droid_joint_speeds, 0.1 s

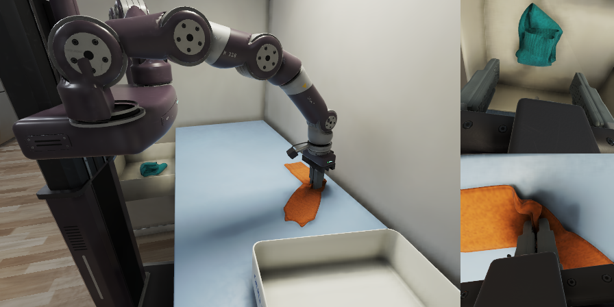R joints -17 82 9 45 0 39 1, 584 -26 816, 9 2 -100, 28 -96 0, 7. L joints 119 47 32 113 0 -13 -112, -64 412 832, 0 0 -100, 11 -99 0, 94. Torso joints 802. Base. Camera 257 -622 1236, 7 90 -44, 100 -9 -2

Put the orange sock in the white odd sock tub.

[0.03, -0.26, 0.10, 0.21, 0.00, -0.06, -0.03, 0.92, 0.00, 0.01, 0.00, -0.01, 0.00, 0.00, 0.00, 0.00, 0.002, 0.000, 0.000, 0.00]
